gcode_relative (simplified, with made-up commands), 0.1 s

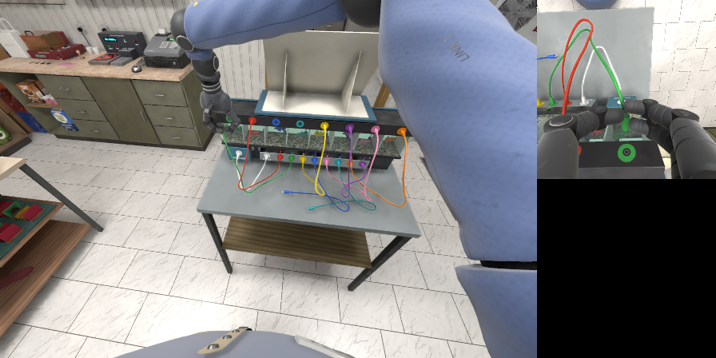R 805 279 246, 14 -1 -99, 10 99 0, 1, tips 0 -14 159, 15 5 160, -15 14 161. Base. Camera 136 10 706, 68 9 -73, 13 -99 0

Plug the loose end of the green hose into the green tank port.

G91 G1 X9.4 Y0.0 Z0.4 A0.0 B0.0 C0.0 S0.0
M100 (thumb) 0.0 -3.0 2.0
M100 (index) 0.0 2.9 2.0
M100 (middle) 0.0 1.8 1.2
